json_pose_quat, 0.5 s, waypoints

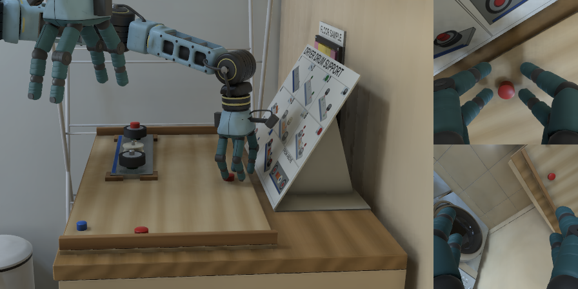R 570 -19 305, 0 0 -100, 0 100 0, 112, tips 19 -66 131, 19 66 131, -19 66 131, -19 -66 131. L 554 474 33, 5 1 -100, 9 -100 0, 32, tips 19 24 131, 19 -24 131, -19 -24 131, -19 24 131. Base. Camera 1146 -657 473, -47 83 -29, 87 50 1
{"right": {"position": [0.570, -0.019, 0.305], "rotation": [0.001, 0.000, -1.000, 0.001], "gripper": 0.112, "thumb": [0.019, -0.066, 0.131], "index": [0.019, 0.066, 0.131], "middle": [-0.019, 0.066, 0.131], "ring": [-0.019, -0.066, 0.131]}, "left": {"position": [0.554, 0.474, 0.033], "rotation": [0.002, -0.999, -0.043, -0.025], "gripper": 0.032, "thumb": [0.019, 0.024, 0.131], "index": [0.019, -0.024, 0.131], "middle": [-0.019, -0.024, 0.131], "ring": [-0.019, 0.024, 0.131]}, "base": [0.000, 0.000, 0.000]}

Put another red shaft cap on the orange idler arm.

{"left": {"position": [0.554, 0.473, 0.023], "rotation": [0.002, -0.999, -0.044, -0.027], "gripper": 0.030, "thumb": [0.019, 0.022, 0.131], "index": [0.019, -0.021, 0.131], "middle": [-0.019, -0.022, 0.131], "ring": [-0.019, 0.022, 0.131]}}
